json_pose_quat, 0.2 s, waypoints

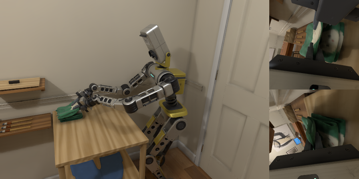R 710 -89 856, 77 30 -56, -55 -13 -83, 8. L 691 -20 858, 80 -35 -48, -55 -14 -82, 8. Base. Camera 523 1240 1488, -20 -91 -36, -98 21 2
{"right": {"position": [0.710, -0.089, 0.856], "rotation": [0.396, -0.709, 0.527, -0.251], "gripper": 0.008}, "left": {"position": [0.691, -0.020, 0.858], "rotation": [0.200, -0.590, 0.626, -0.469], "gripper": 0.008}, "base": [0.000, 0.000, 0.000]}

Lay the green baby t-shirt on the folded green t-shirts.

{"right": {"position": [0.707, -0.090, 0.849], "rotation": [0.388, -0.713, 0.529, -0.247], "gripper": 0.007}, "left": {"position": [0.688, -0.021, 0.850], "rotation": [0.189, -0.597, 0.628, -0.462]}}
